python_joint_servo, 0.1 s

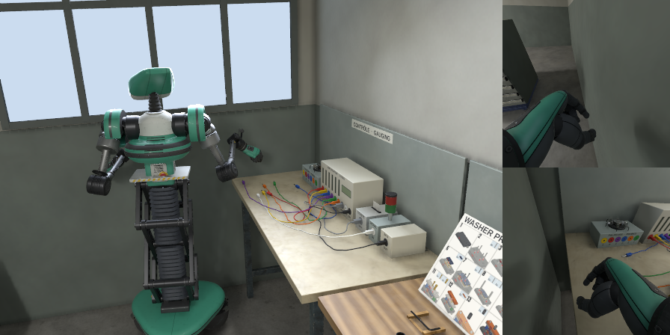R joints -1 21 16 111 -20 -93 106, 409 -520 107, 47 -19 -86, -37 -93 0, 12, tips 15 28 124, 15 67 125, 6 43 74, -10 41 66, -22 40 59. L joints -36 13 0 144 -37 -91 122, 282 364 100, 57 15 -81, 27 -96 2, 13, tips 15 -27 125, 15 -66 125, 6 -43 74, -10 -40 66, -22 -39 60. Torso joints 362. Base. Camera -2094 -369 850, 95 -4 -30, -6 -100 -5
right.servo_j([-0.019, 0.373, 0.273, 1.941, -0.357, -1.622, 1.847])
right.gripper.move(0.012)
right.move_thumb(0.015, 0.028, 0.124)
right.move_index(0.015, 0.067, 0.125)
right.move_middle(0.006, 0.043, 0.074)
right.move_ring(-0.010, 0.041, 0.066)
right.move_little(-0.022, 0.040, 0.059)
left.servo_j([-0.633, 0.224, 0.004, 2.511, -0.646, -1.583, 2.129])
left.gripper.move(0.013)
left.move_thumb(0.015, -0.027, 0.125)
left.move_index(0.015, -0.066, 0.125)
left.move_middle(0.006, -0.043, 0.074)
left.move_ring(-0.010, -0.040, 0.066)
left.move_little(-0.022, -0.039, 0.060)
torso.move(0.362)
base.move(0.000, 0.000, 0.000)

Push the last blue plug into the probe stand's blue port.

right.servo_j([-0.041, 0.410, 0.487, 1.872, -0.190, -1.438, 1.649])
right.gripper.move(0.013)
right.move_index(0.015, 0.067, 0.126)
right.move_ring(-0.010, 0.041, 0.067)
right.move_little(-0.021, 0.040, 0.059)
left.servo_j([-0.633, 0.224, 0.004, 2.510, -0.646, -1.583, 2.129])
left.move_thumb(0.015, -0.027, 0.124)
left.move_ring(-0.010, -0.040, 0.065)
left.move_little(-0.021, -0.039, 0.059)
